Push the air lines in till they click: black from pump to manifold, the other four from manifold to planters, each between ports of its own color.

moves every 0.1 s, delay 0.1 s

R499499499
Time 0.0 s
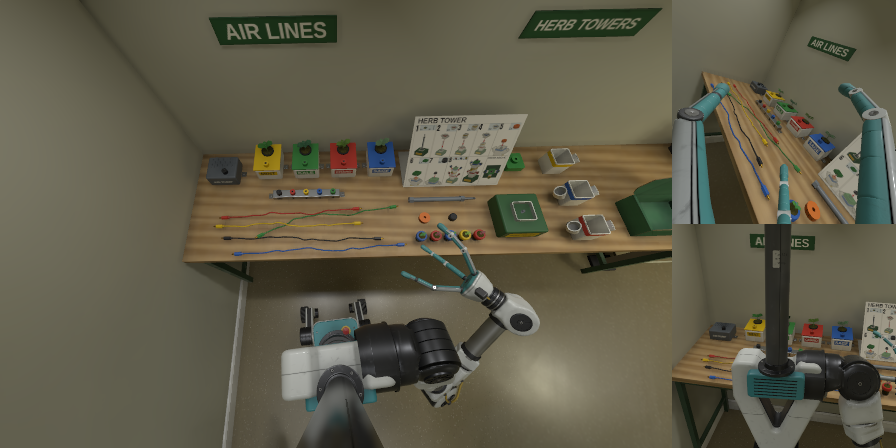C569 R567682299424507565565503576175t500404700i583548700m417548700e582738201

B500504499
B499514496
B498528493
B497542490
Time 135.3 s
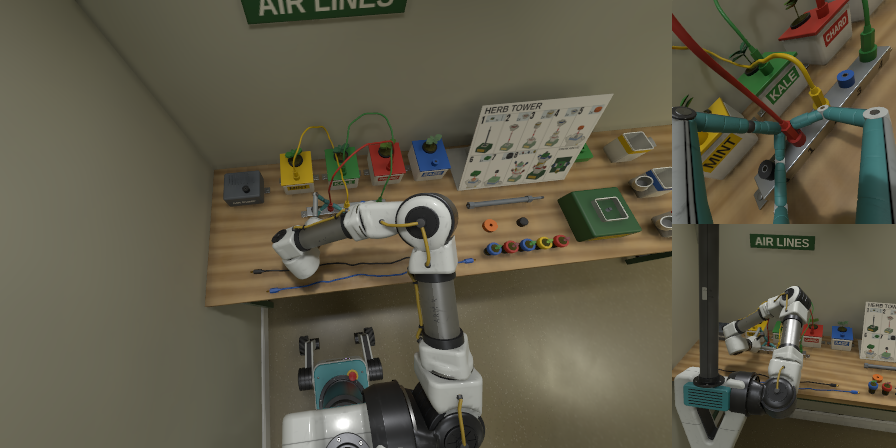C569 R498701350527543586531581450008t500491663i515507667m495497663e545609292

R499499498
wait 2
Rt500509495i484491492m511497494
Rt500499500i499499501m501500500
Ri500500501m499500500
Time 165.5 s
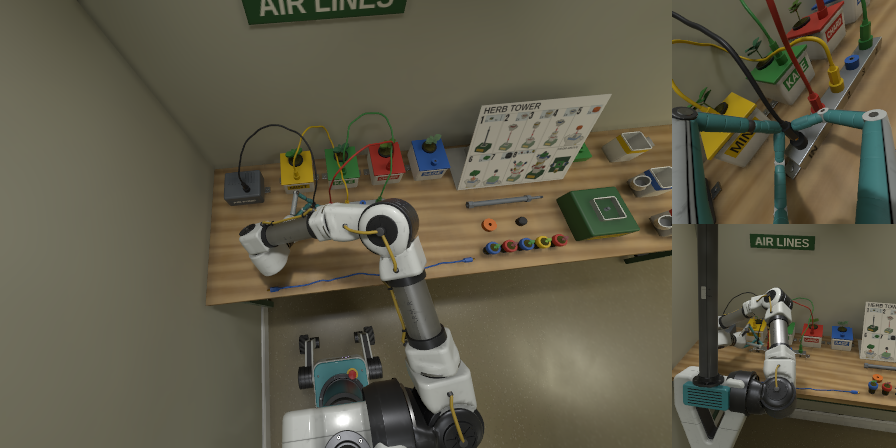C569 R485698349539543582525580446009t500491665i512510669m492497664e528612291

hold
hold
R498502497t500511494i478485483m515499493
R498504497t500518488i471481475m523495486
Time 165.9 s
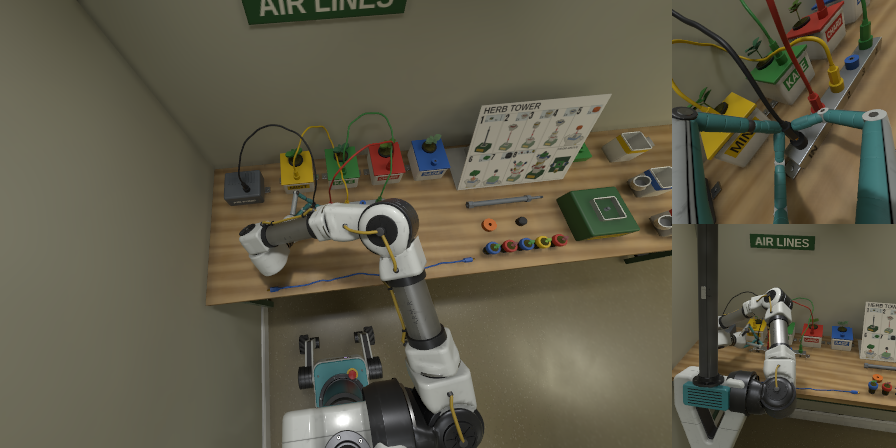C569 R485698349539543582525580446009t500491665i512510669m492497664e528612291

R498506497t500518488i470481474
R498507498
R498507498t500518489i470480477m522495486
R497509498
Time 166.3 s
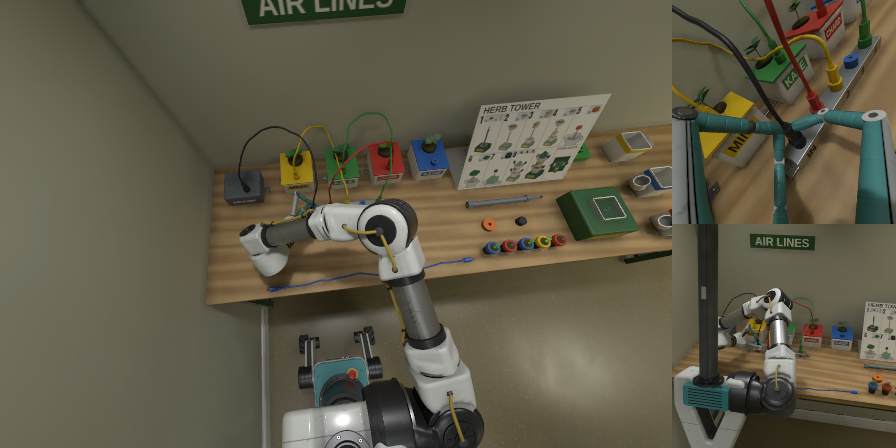C569 R485699349539542582525580446007t500492663i512510669m494496663e527613291

R497510498
R498512499
R498513499
R498512499
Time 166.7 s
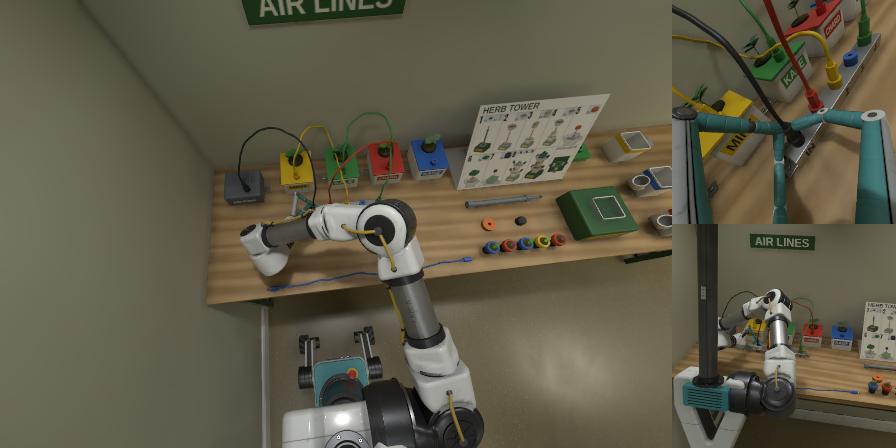C569 R485700349539543582525580446008t500492663i512510669m494496663e527614292

R498511498
R498511498
hold
hold
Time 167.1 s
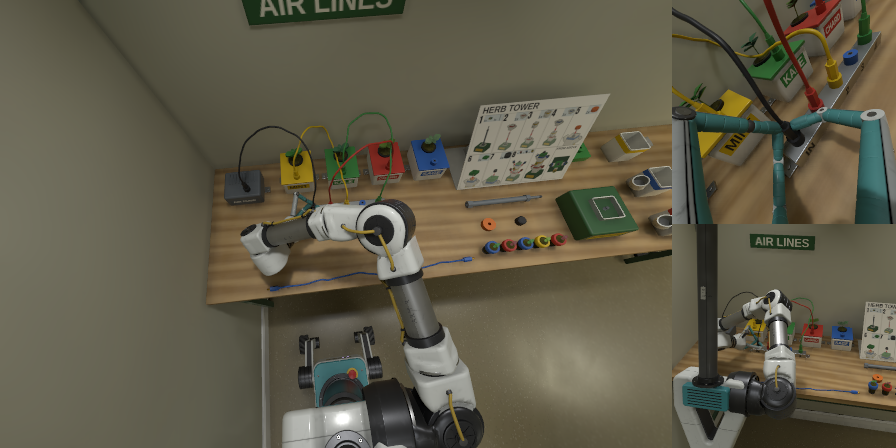C569 R485701350539543582525580446009t500491663i512508669m494494663e527615293

hold
hold
R498509498
R499507499
R499504499
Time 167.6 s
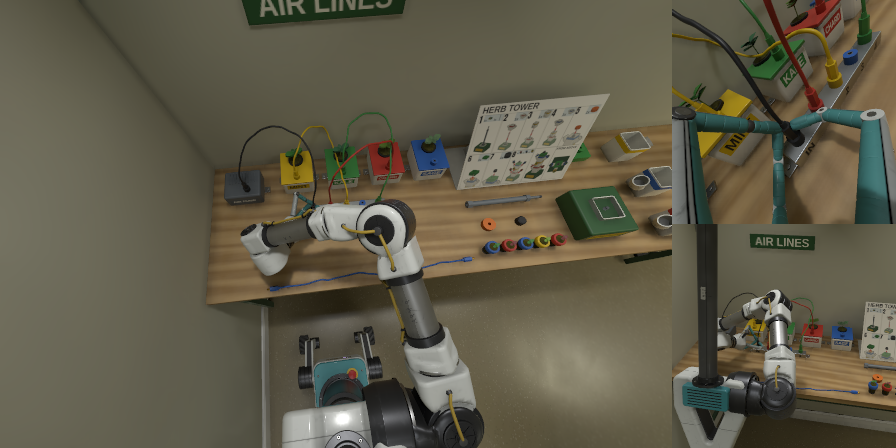C569 R485701350539543582525580446009t500491663i512508669m494494663e527615293

R499501499e496498498
R499500499
R499498499
hold
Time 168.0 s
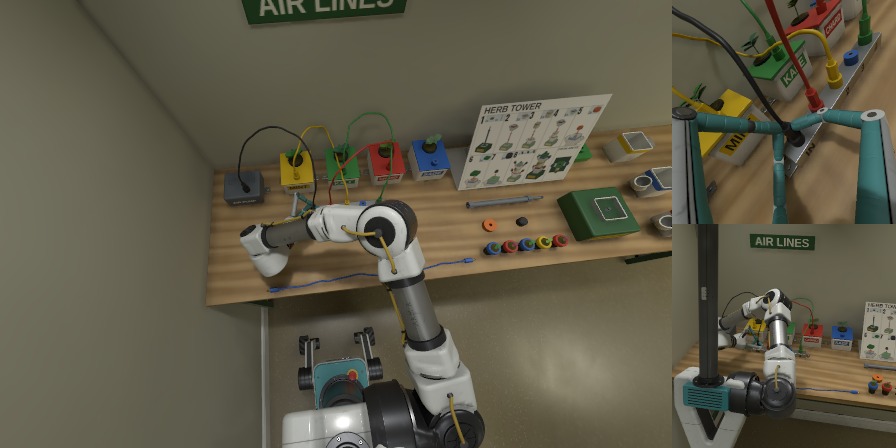C569 R485700348539543581525580446008t500492663i512509669m494495663e527613291

hold
hold
R499500498501500500500
hold
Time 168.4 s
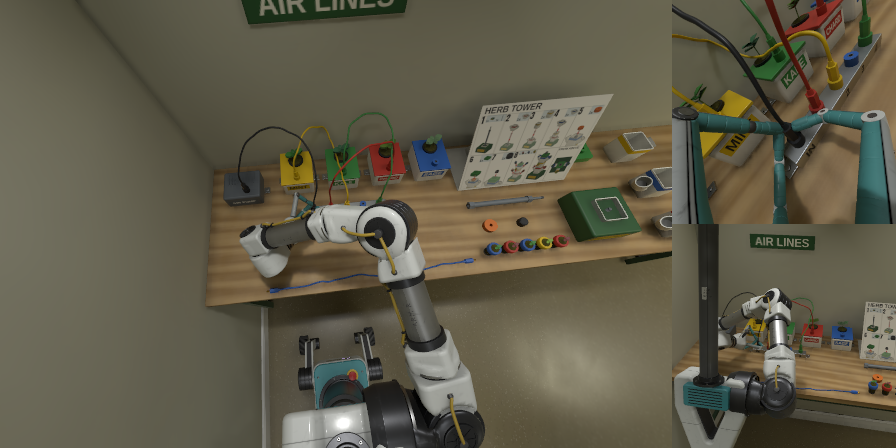C569 R486700348539543582526580446007t500493663i511510669m494496663e527612290

R499500499
hold
Rt500517490i472480478m520493487
Rt500507495i483486486m509499494
Rt500493502i499496495m494508501
Rt500485504i508501498m486513504
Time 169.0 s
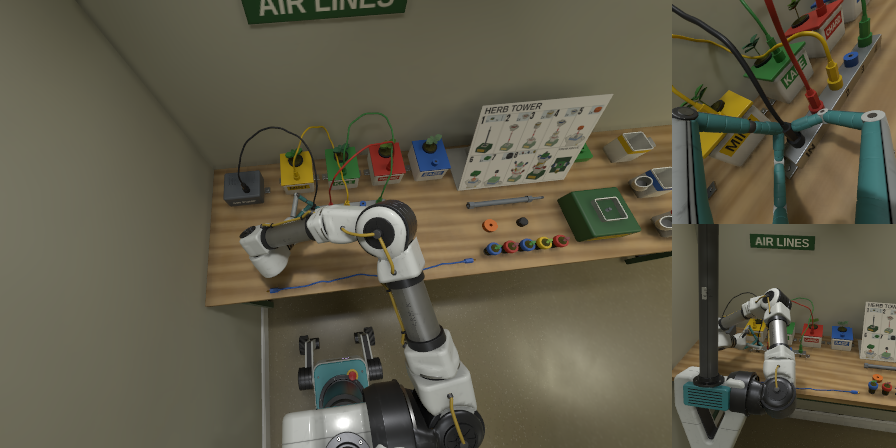C569 R486700348539542582526580446007t500492663i511510669m494496663e527612290

Rt500484505i509501499m484514505
Ri508502500m490511503
Rt500498501i503501501m498505501
Rt500501500i499500500m502501500
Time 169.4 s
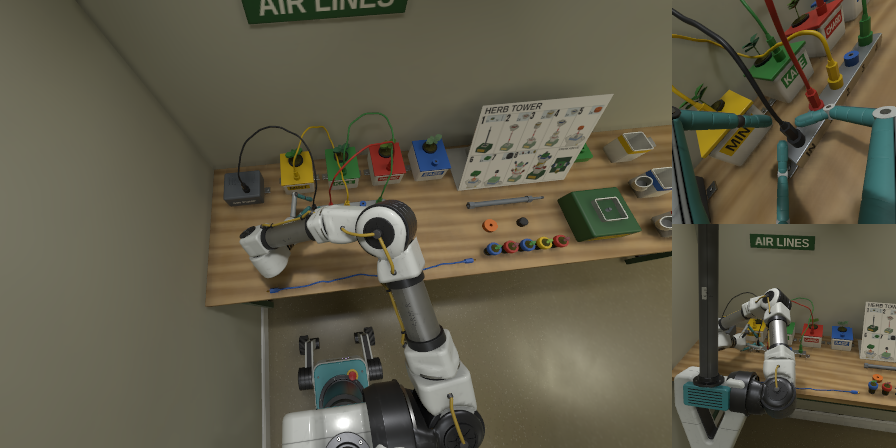C569 R485700348539542582526580446035t500476668i521511667m478512668e527612290

R499498498t500502500i499500500
R498496495i499500500
R497494491500499499500
R498491486498497498500
R503488481496493496500
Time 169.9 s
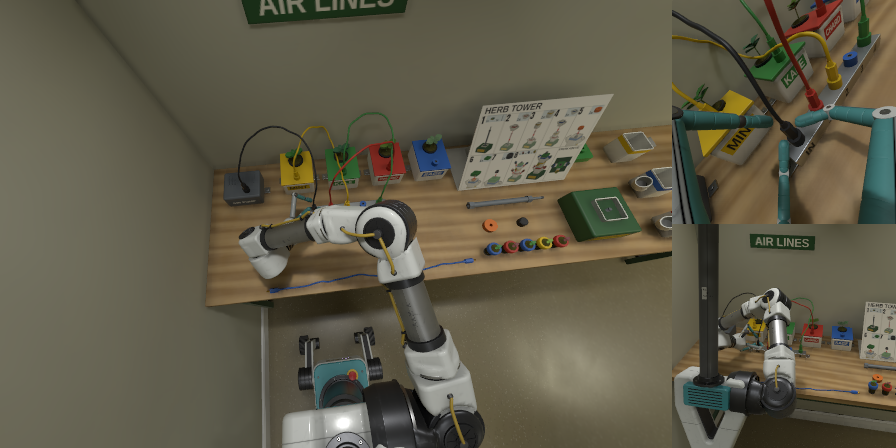C569 R485699347539542582526580446032t500478668i520511667m480511668e527612289

R511486478492489494500
R522488475488483491500
R536490476484478489500
R550493475482474486500
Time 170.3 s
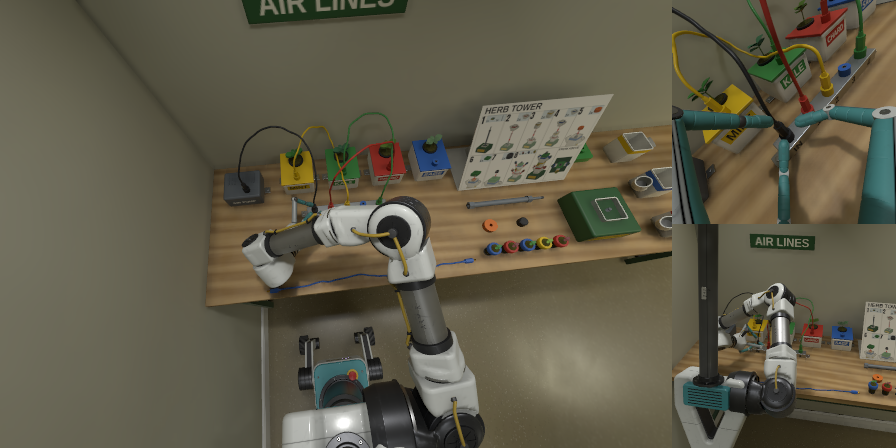C569 R487696341533545583534576445032t500478668i520511667m480511668e534605288

R562494475480473485500e596468488
R570496475480473485500e607473480
R575496475481473486500e614480469
R578498474481474487500e619490458
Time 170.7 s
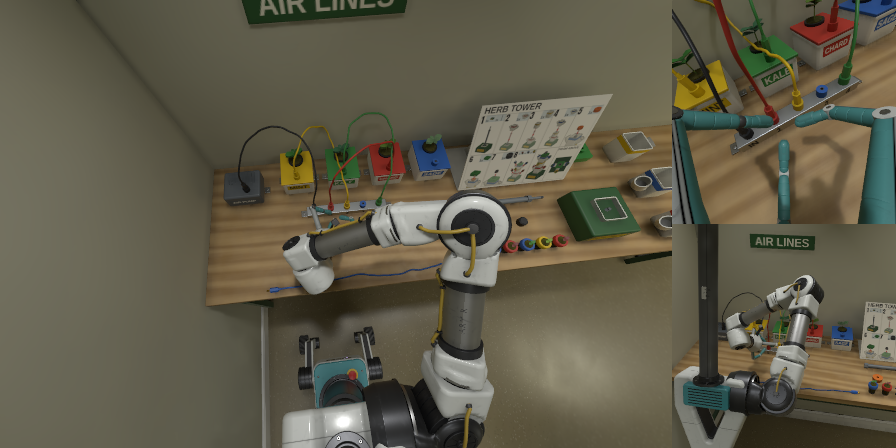C569 R505695333516560578565554446032t500478668i520511667m480511668e563594285

R579499475482475487500e620501448
R579499475483477487500e619514439
R579499476483477488500e614530430
R576500477484478488500e605543426
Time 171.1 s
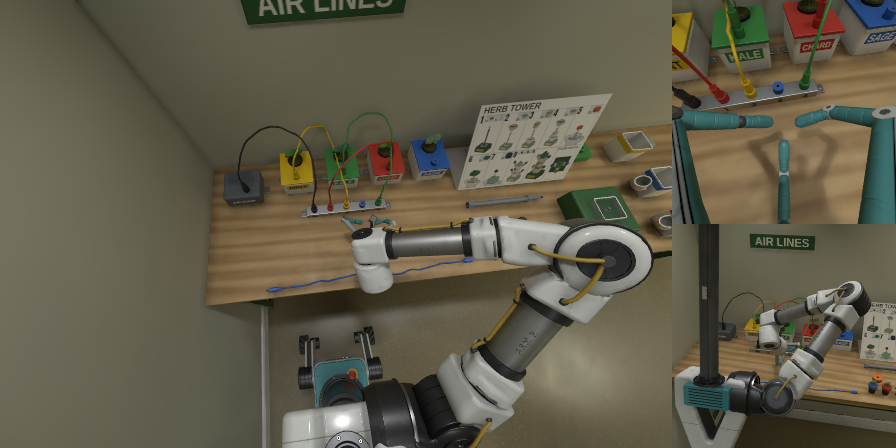C569 R531695324504574567585532459032t500478668i520511667m480511668e602592269

R571500479485479489500e595561428
R567501480486480490500e582584435
R567502482486480489500e569603442
R570503481485479489500e553608445
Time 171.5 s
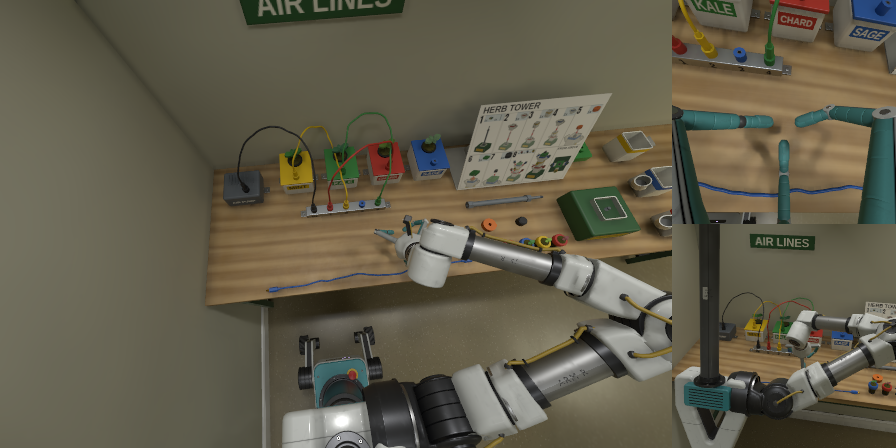C569 R552696317500583556595517475032t500478668i520511668m480511668e634610245

R574505480484477488500e535598450
R576505479483476487500e521578455
R576505480482474486500e512554465
R574506481481473485500
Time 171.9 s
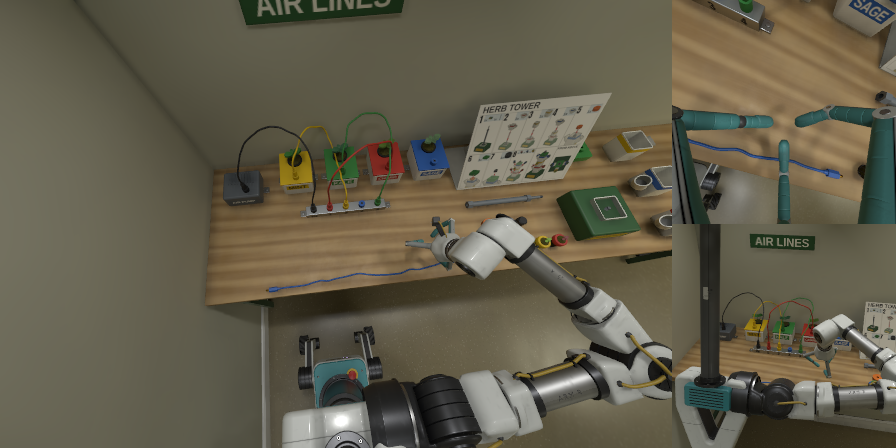C569 R579698310499592538600501501032t500478668i520511668m480511668e648643227

R568507482482474485500e503518483
R561509484483476486500
R550509487486480488500
R539509490489485491500e502500494
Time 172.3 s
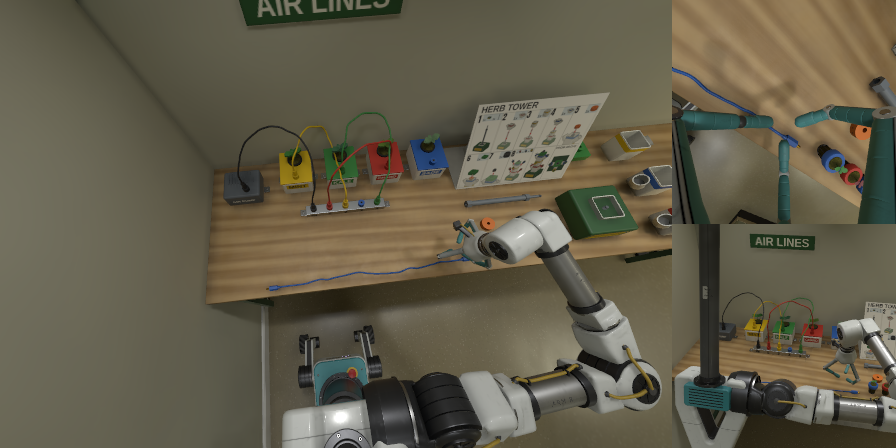C569 R602703304505598519594490532032t500478668i520511668m480511668e650654221

R526508493493490493500e502499495
R516506496
R508503498
hold
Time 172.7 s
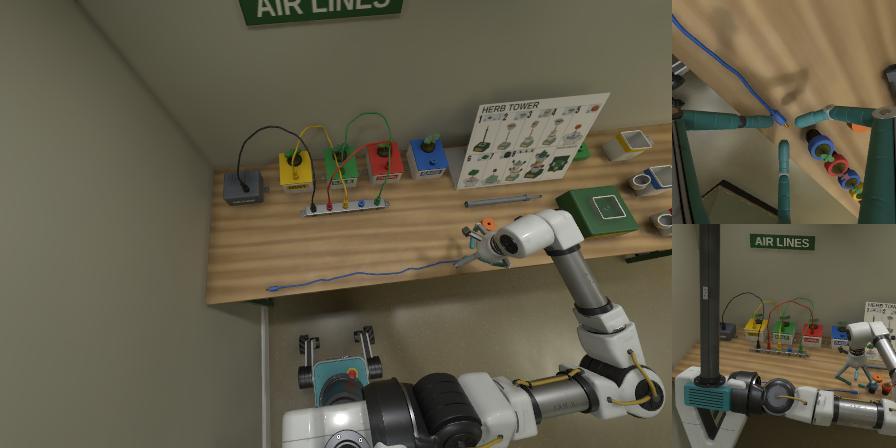C569 R614705300510599510588486546032t500478668i520511668m480511668e650654218

hold
R500499499
hold
hold
R498505498
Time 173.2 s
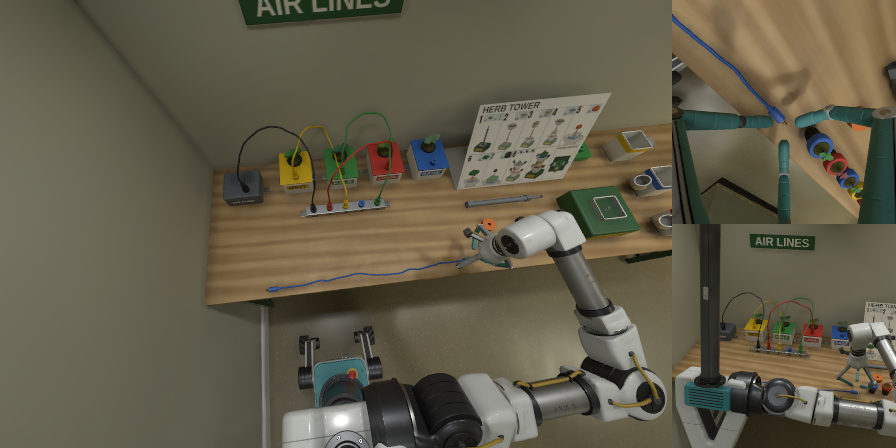C569 R615706299511599510587485546032t500478668i520511668m480511668e650654217

R497511496499500500500
R496520494
R495525493
R495524494
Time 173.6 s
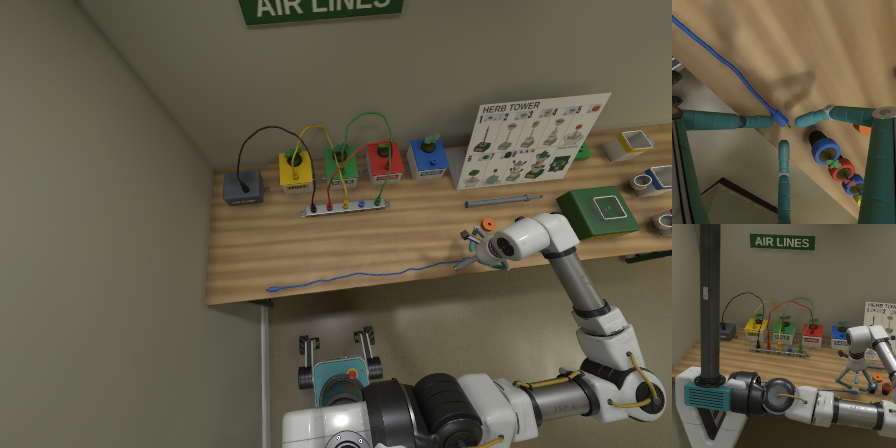C569 R614709299511599509587486546032t500478668i520511668m480511668e650654217

R497520496
R498514498
R499509498
hold
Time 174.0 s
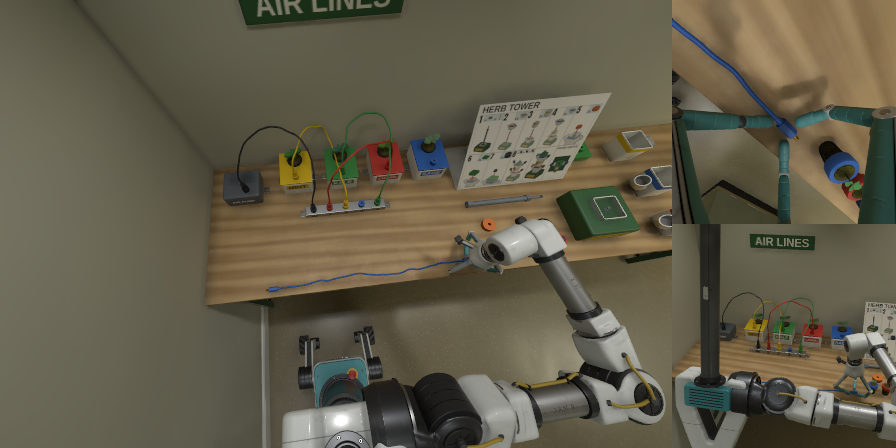C569 R613717297511599509587486546032t500478668i520511668m480511668e650655215

R499502499
hold
R500501499t500498501
Rt500497502
hold
Rt500503502i496497500m504498500
hold
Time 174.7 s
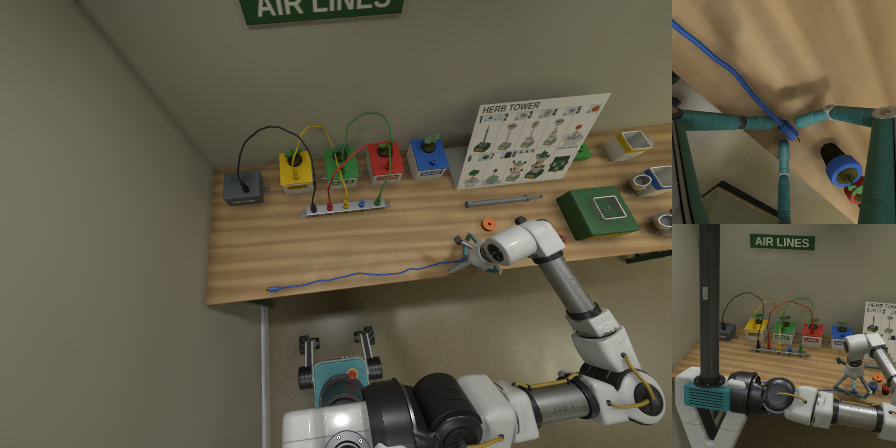C569 R613718298511599509587486546031t500479666i520511668m480511668e651656215

R500501499500500500500t500504501i496498500m504498500
Rt500504501i495498500m504497500
Rt500504501m504497500
Rt500498501i501500500m504497500
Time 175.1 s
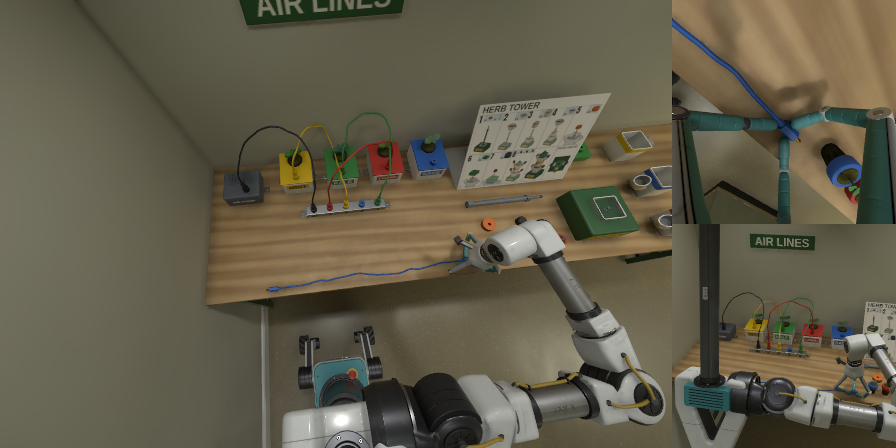C569 R613718298511599509587486546020t500484666i515509668m485509667e651656215

Rt500501500i498498499m502499499
Rt500505498i493495496m506497497
R500500499t500509496i488493494m510495494
Rt500509495i487493493m511495494
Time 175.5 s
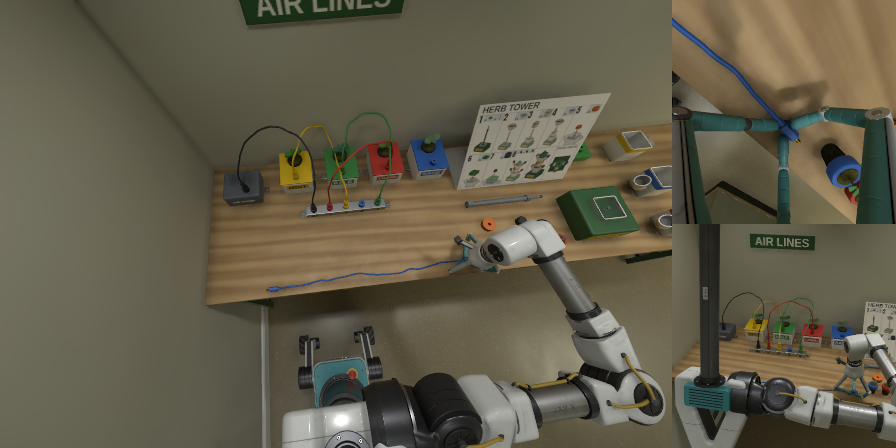C569 R613718298511599509587486546016t500486666i514508667m488506667e651656215

Rm510496495
hold
Rt500507497i487492494
hold
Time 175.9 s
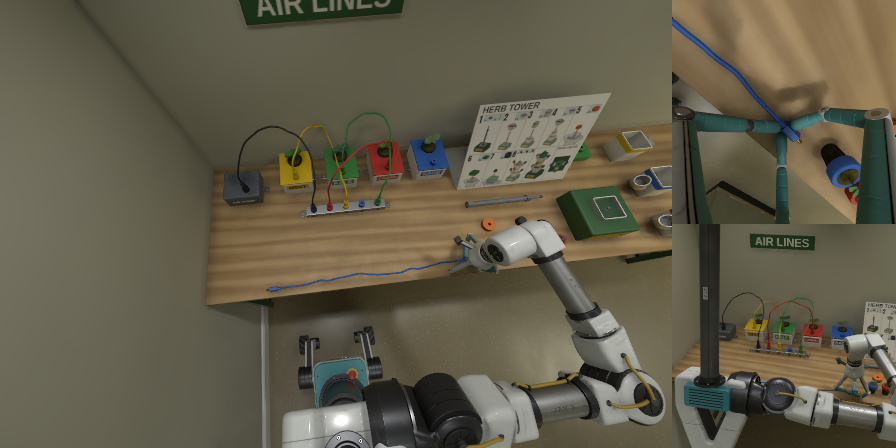C569 R613718297511599509587486546011t500489665i514508667m491502664e651656215

R500498499
R500496499
R500491500
R499484500
R498476503501502502500t500507497i486491493
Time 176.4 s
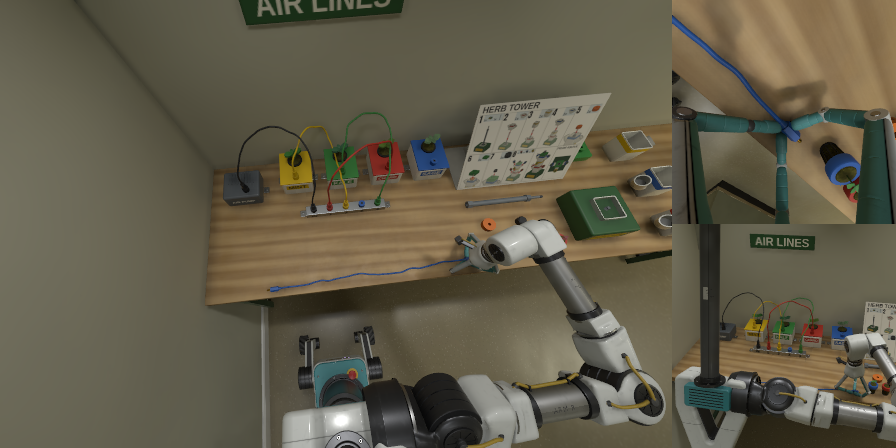C569 R614717297511599509587486546011t500490665i513509668m491501664e650656214

R496468506503505504500
R495463511506509508500
R493460515509514512500i486490492m510499497
R491461520512518515500
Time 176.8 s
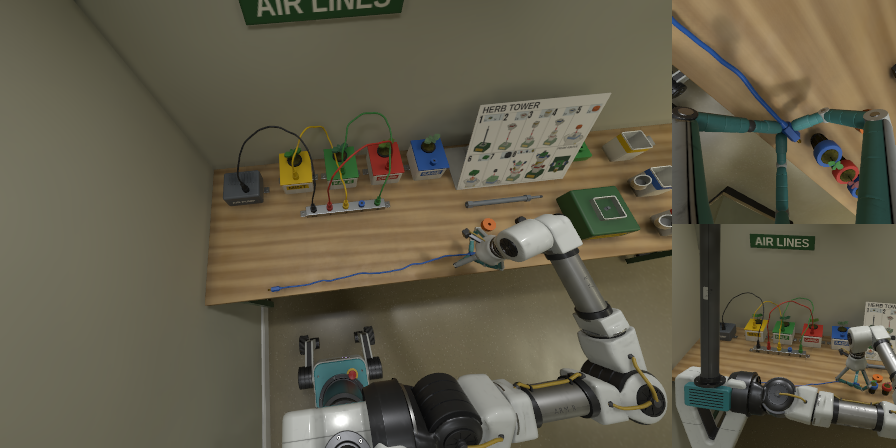C569 R612707300506599512591490540010t500491665i513510668m491501664e650654215

R490465525514521518500e499508495
R488468530515522520500
R487471534515523521500
R486473537516524521500
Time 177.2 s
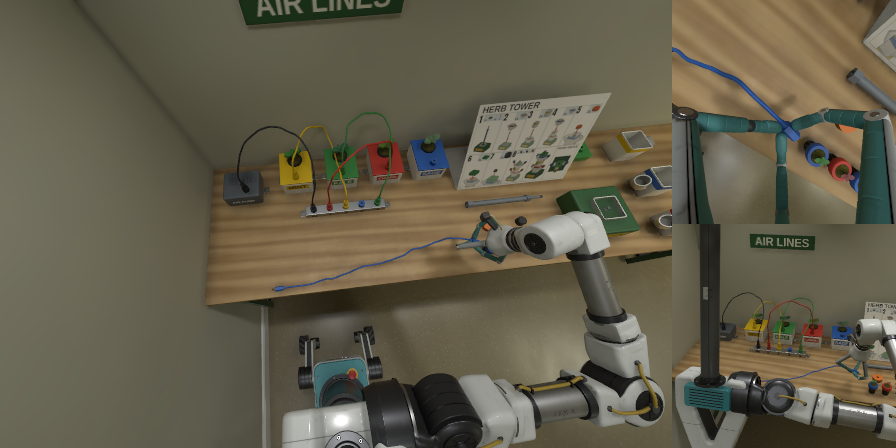C569 R608695310490596528598505517010t500491665i513510669m491501665e650656214

R485474541516524520500
R484476544516524520500
R483478547516524521500
R483480549517524521500
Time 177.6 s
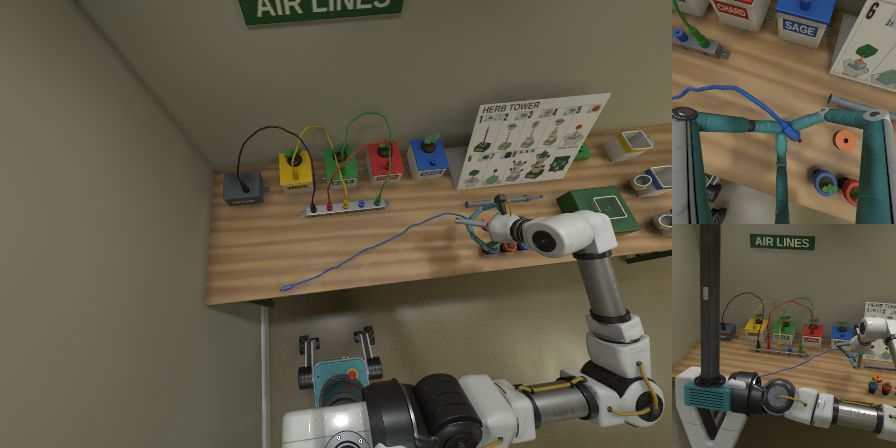C569 R602687326480585548596527492010t500491665i513510669m491501665e650656214

R483482551517524521500
R483485553517523521500
R482487555517523521500
R483490556516523521500
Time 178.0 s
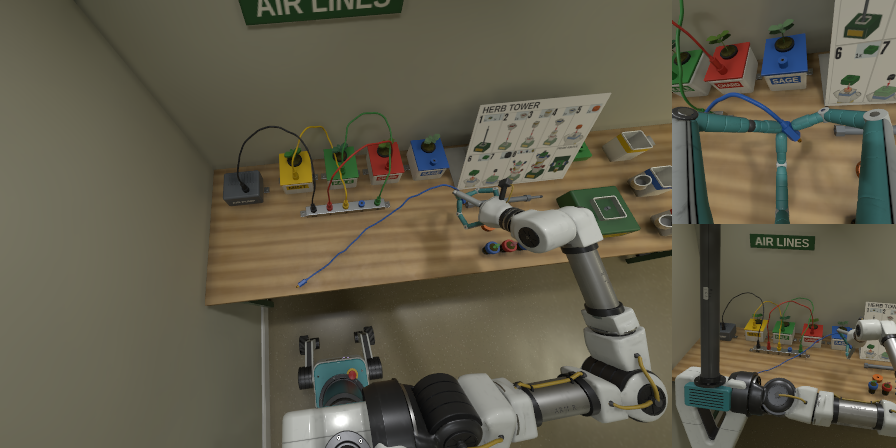C569 R597680345478569569582552474010t500491665i513510669m491501665e650654217

R483492557516524520500
R484496558515522518500
R484499559513518516500
R485502557511514513500e486474548
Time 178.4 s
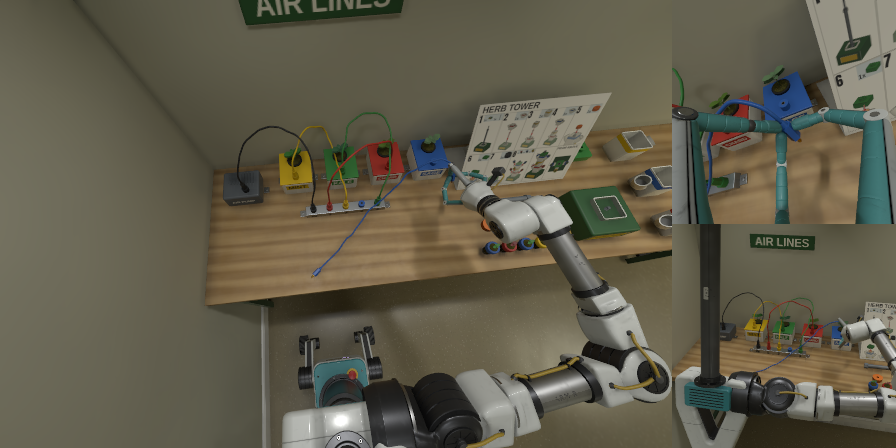C569 R593677366485552584560573466010t500491665i513510669m491501665e649648226

R487504554507510509500e483475547
R489505546505506505500e483478542
R492505537
R494505526
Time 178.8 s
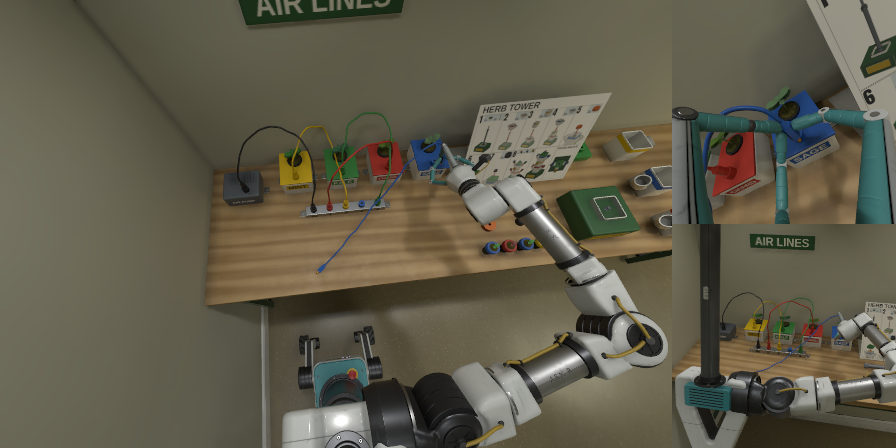C569 R589679384489543590548581467010t500491665i513510669m491501665e644639241

R496503517
R498501510
hold
hold
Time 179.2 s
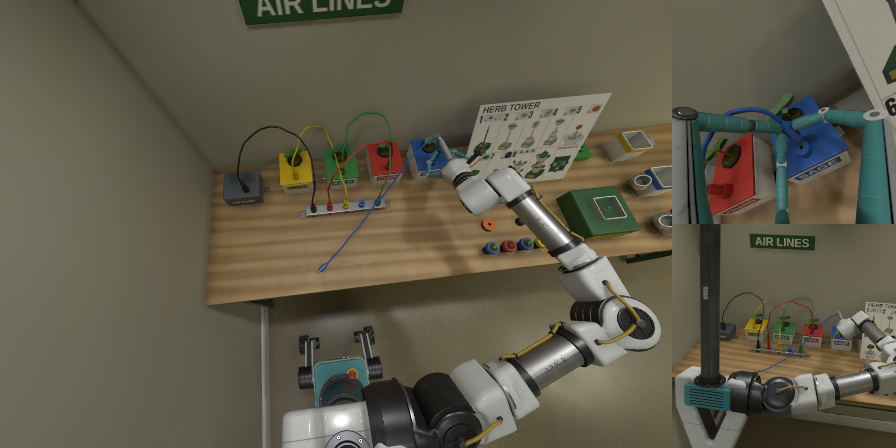C569 R588680390490542590548581467010t500491665i513510669m491501665e641637248

hold
hold
hold
R498498498
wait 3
R496500495
R494503493
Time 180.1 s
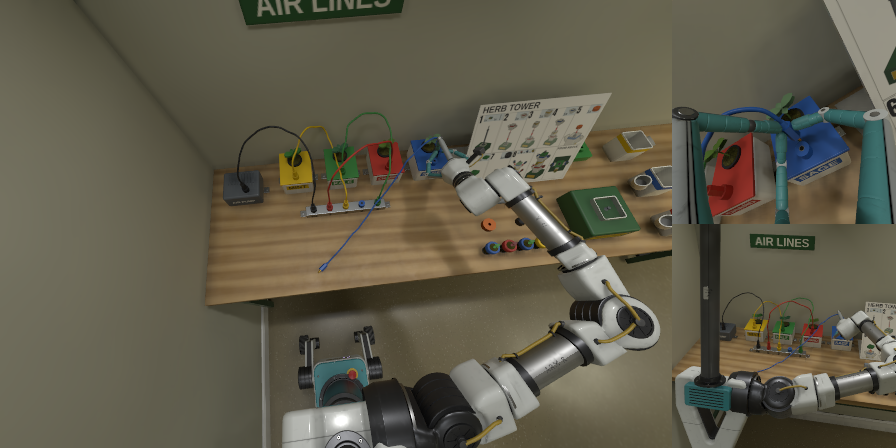C569 R588680390490542590548581467010t500491665i513510669m491501665e640637248

R494505493
R497505496
R498505498
R499504498
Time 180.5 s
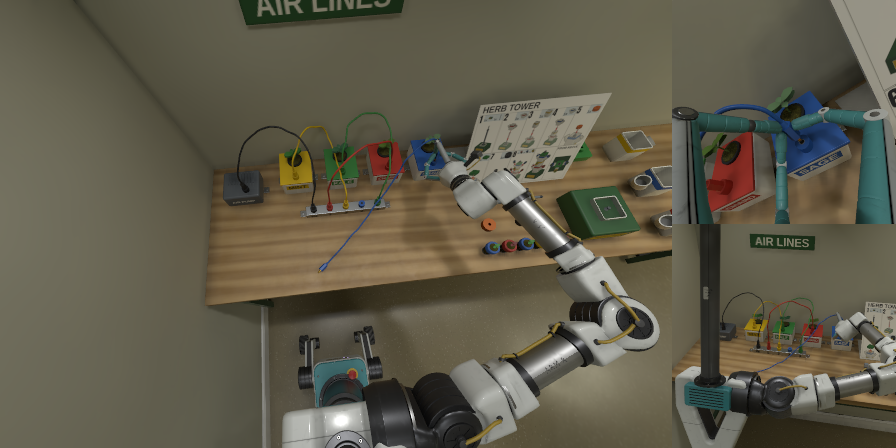C569 R587682389490542590548581467010t500491665i513510669m491501665e641637248

R499503498500500501500
R499502498
R500501497500501502500
R500500496499502503500
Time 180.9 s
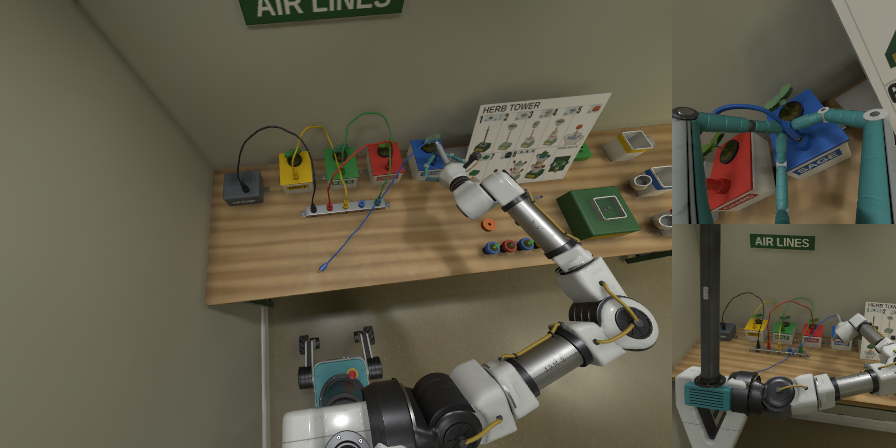C569 R587683389489542590547582467010t500491665i514509669m492501665e641638247

R501500495499502504500
R501500495499502504500
hold
R500500497
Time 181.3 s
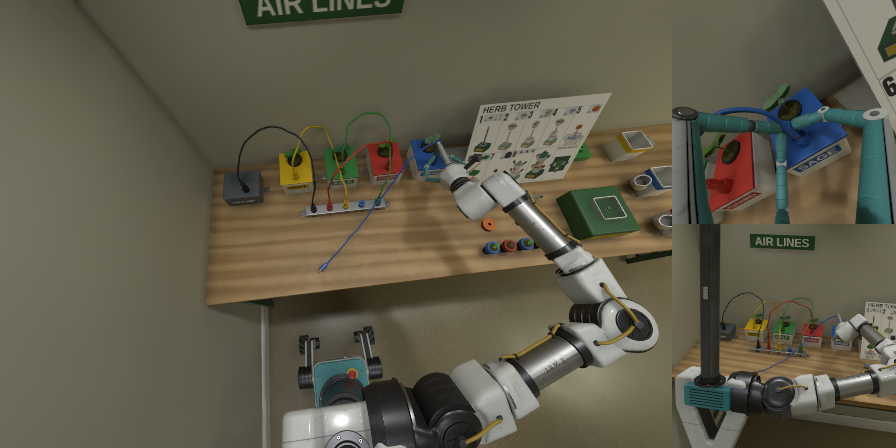C569 R587684388489543590543583465009t500491665i514509669m492500665e641638247

hold
hold
Rt500512493i477486484m515495490
R500502499t500518487i469482476m523491483
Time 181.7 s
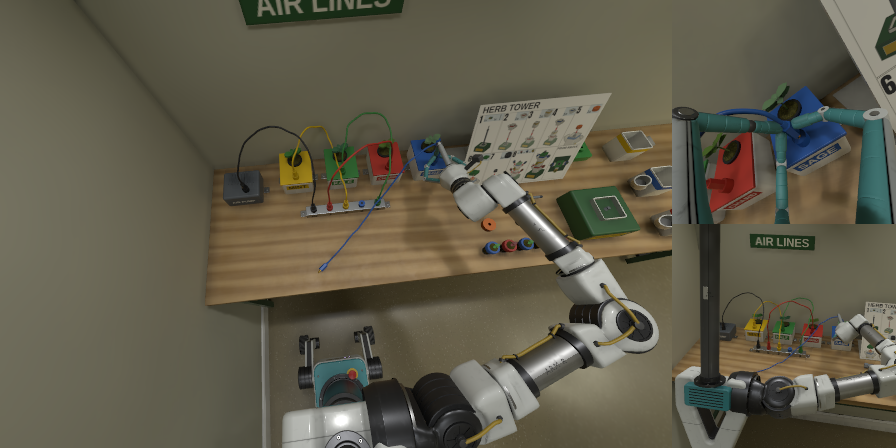C569 R587684387489543590542584465009t500492664i514509669m492500665e642639247

R500503499t500519487m523491483
R499505499i469481476m522494486
R498507498t500517489
R498507498
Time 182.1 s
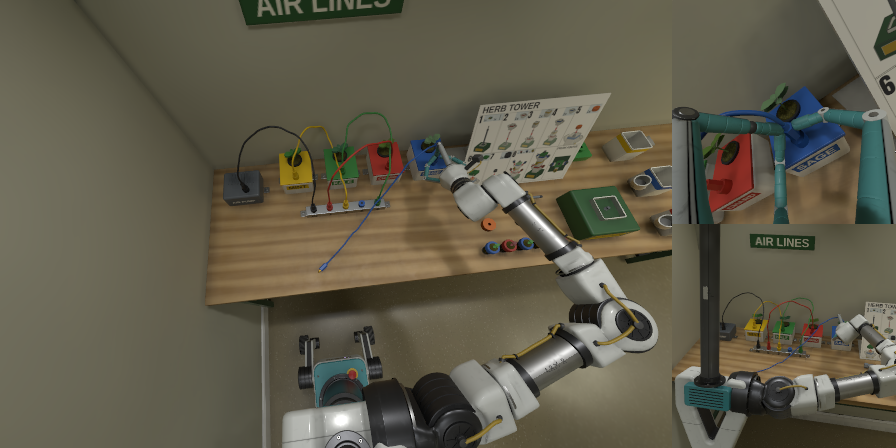C569 R588684388489543590543584465007t500494662i513510669m494497663e641639247

R498509498
R498510498
R498512498
R499513498
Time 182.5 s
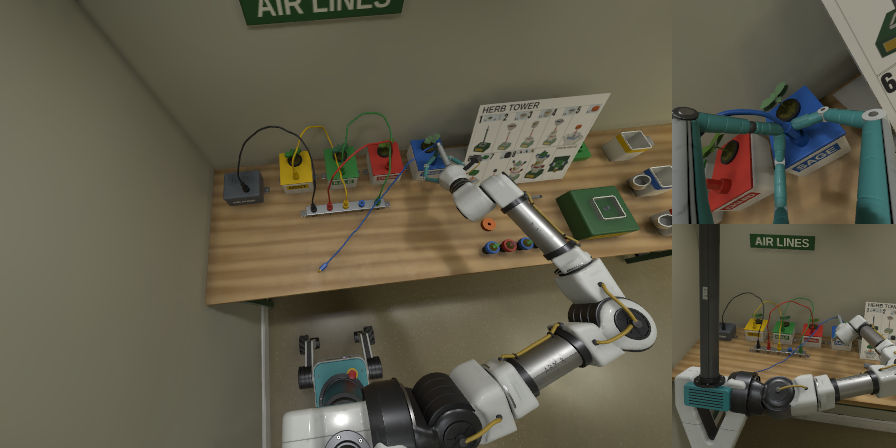C569 R588685388489542590543584466007t500493662i513509669m494497663e641639248

R500514498
R500511498
hold
hold
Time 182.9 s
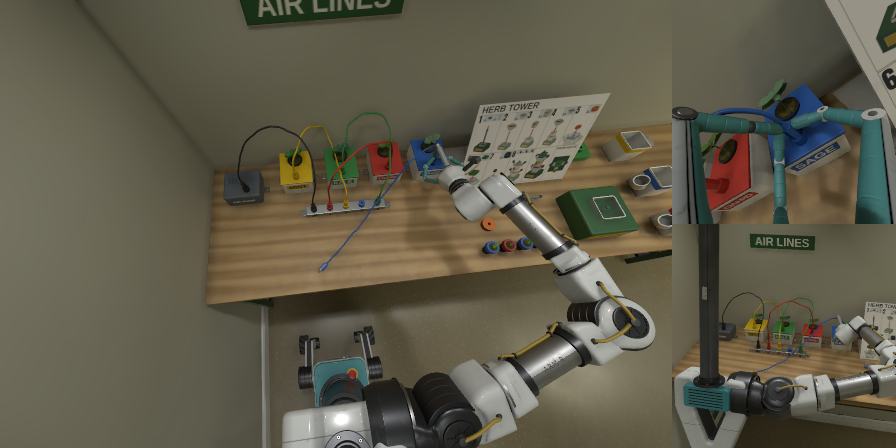C569 R588686389489542590543584466007t500493662i514508669m494496663e641640248

R500509498
R499507498
R499503498
R499500498
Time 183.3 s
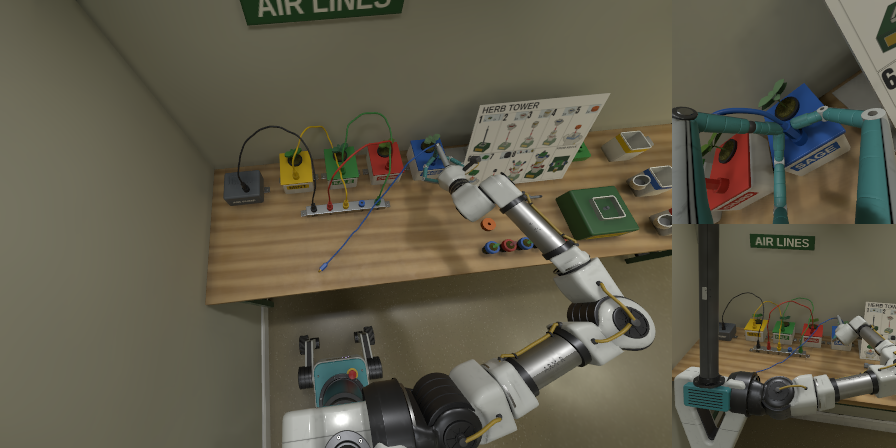C569 R588686389489543590543584465007t500492662i514508669m494496663e641640249

R499498498
R499497498
R499497498
hold
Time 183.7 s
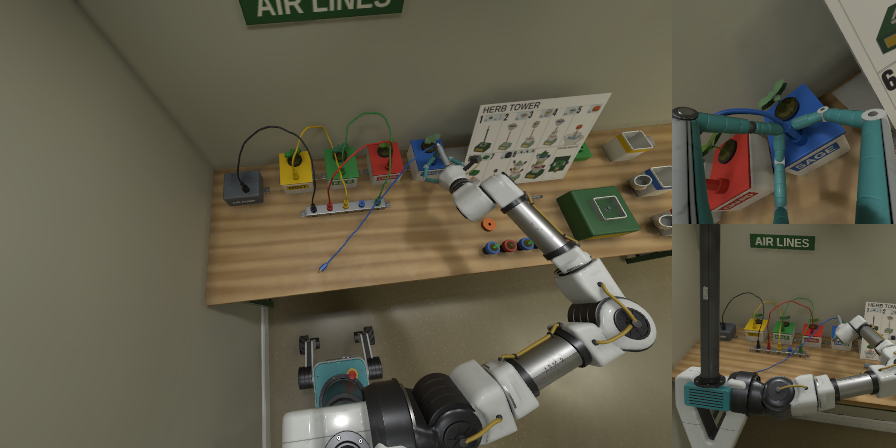C569 R588686388489543590543583465007t500493662i513509669m494497663e641639247

hold
Rm521493487
Rt500510494i478485483m513497492
Rt500496501i493494493m498505500
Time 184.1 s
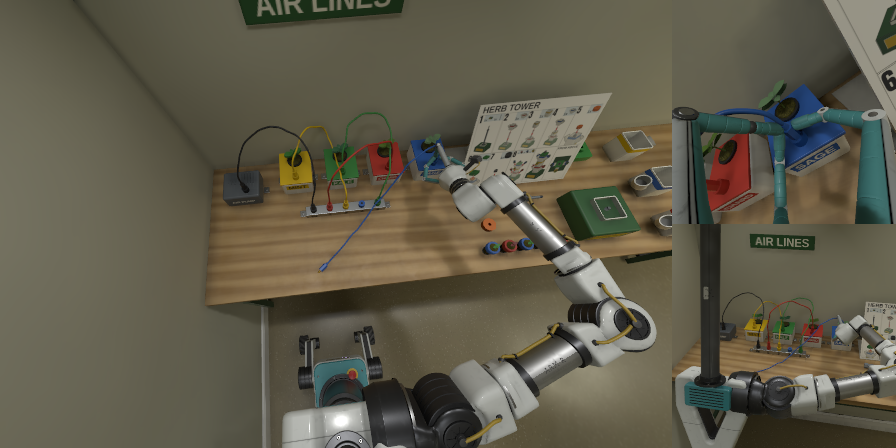C569 R588686388490543590543583465007t500493662i513509669m494497663e641639247

Rt500486505i505501498m487512505
Rt500483506i507502498m486513505
Rt500485505i507503499m488512504
Rt500496501i504502500m497505501
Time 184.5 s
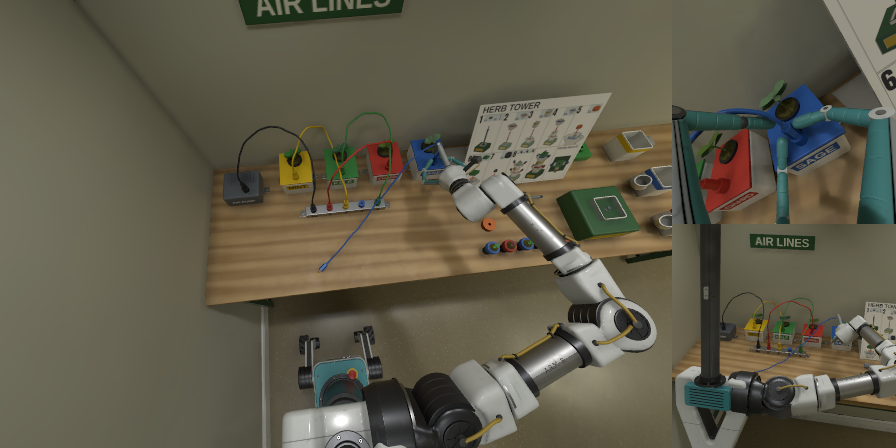C569 R587685387489543590542584465025t500481667i517510667m484507667e641639247

Rt500501499i500501500
R499498499i499500500m501499500
R499497496
R499494493
R499490484500501500500
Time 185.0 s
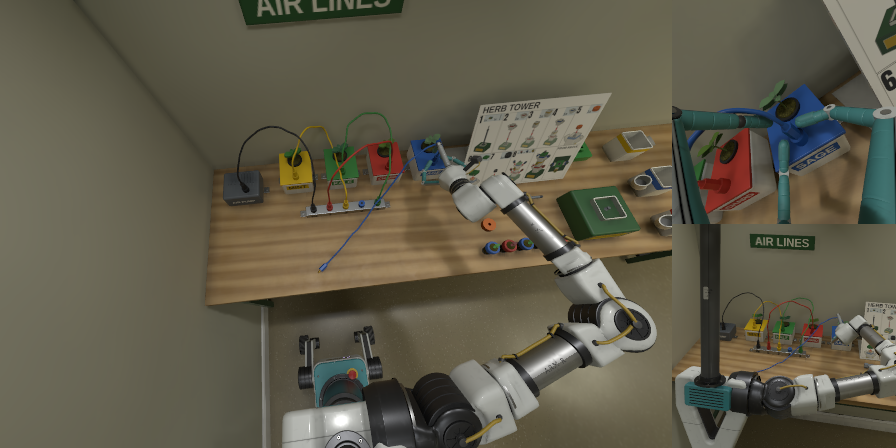C569 R587685387489543590542584465033t500477667i520512667m480511668e641639246

R499485475499501501500e508501483
R495482462496503502500
R491480452492506503500
R481482442487509504500
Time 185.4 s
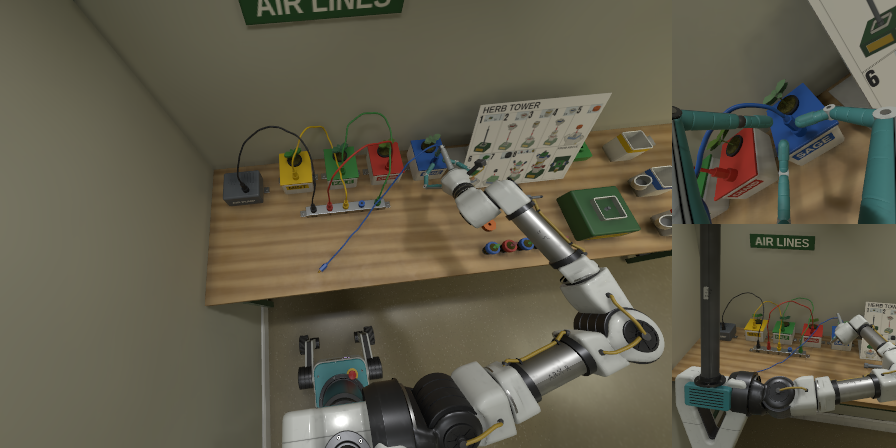C569 R587681380490544589541584464032t500477667i520512667m480511668e644640241

R473484437482511505500
R463489436480513506500
R456494438479514506500e488475520
R450499441479514506500e482467530
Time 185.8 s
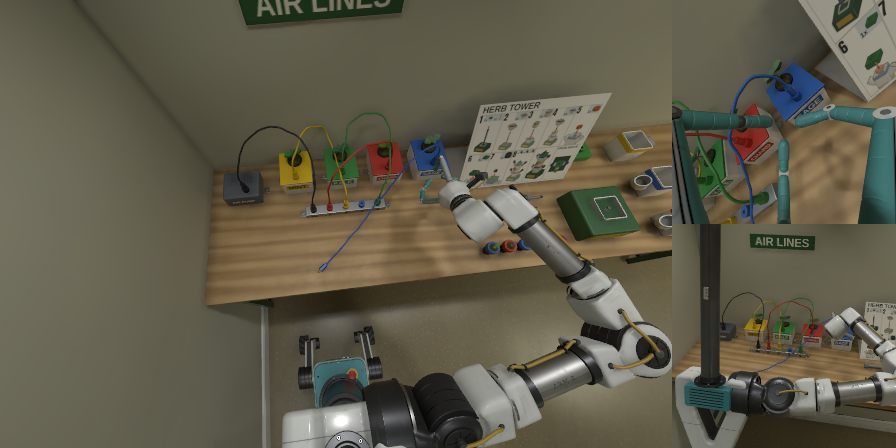C569 R580677361497558581531578446032t500477667i520512667m480511668e645639238

R447501444479514505500e476463537
R444504446479513505500e470462541
R441507449480513505500e466463543
R440509452481512505500e463467543
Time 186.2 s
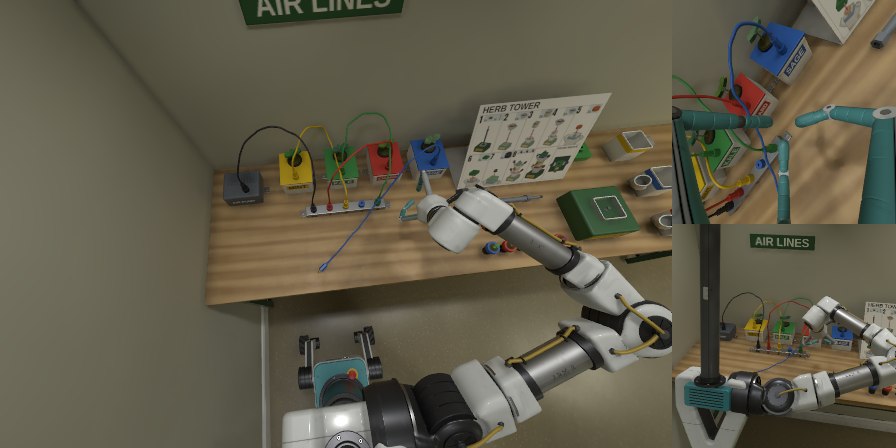C569 R566678343504573568518567427032t500477667i520512667m480511668e638627249

R439510453482512505500e458469543
R438512455482512505500e455474543
R437514457482512506500e451479542
R437516459481512506500e449485541
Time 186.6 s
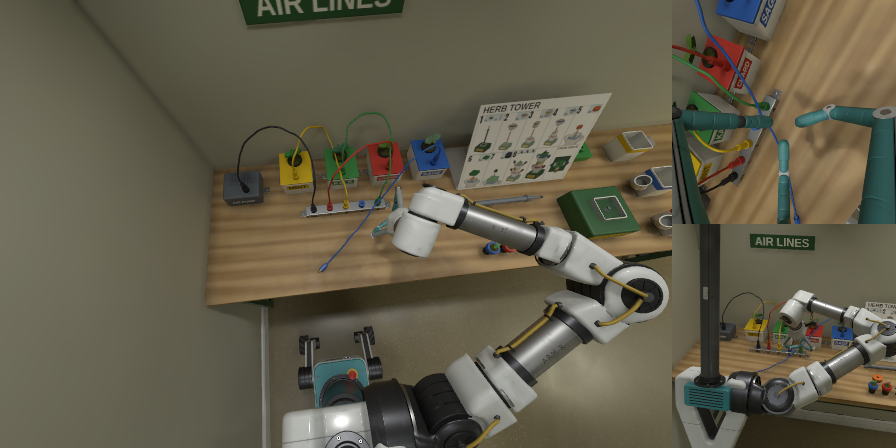C569 R544683324507587548501548412032t500477667i520512667m480511668e624615264

R437516460481512506500e451492539
R437517461480513506500e449496537
R437519462480513507500
R439521465479514507500
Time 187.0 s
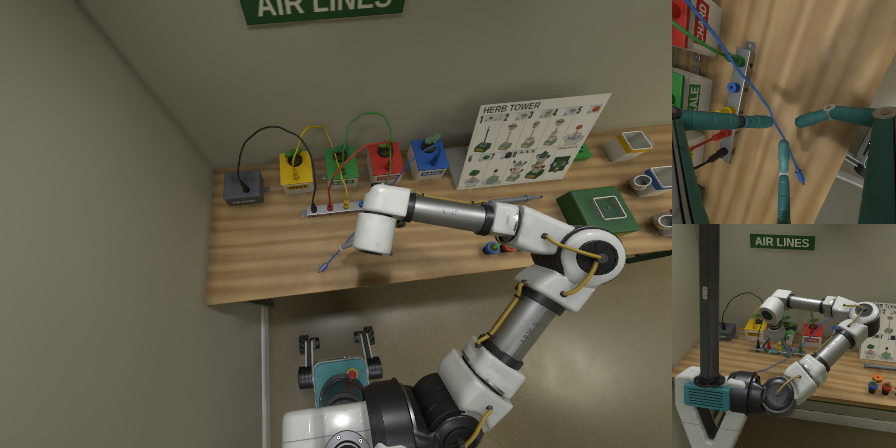C569 R524690309507596527485528405032t500477667i520512667m480511668e606610278

R442521467479514507500
R447521471480513507500
R453521475482512506500
R462520480485510505500
